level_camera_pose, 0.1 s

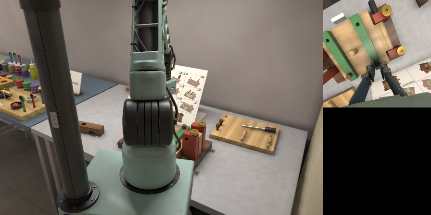R 3 551 987, -2 100 1, -75 -2 66, 16. Base. Camera 1500, 0 45 89, 100 0 0
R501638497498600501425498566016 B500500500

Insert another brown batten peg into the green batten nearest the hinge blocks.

R501638497498600501425498566040
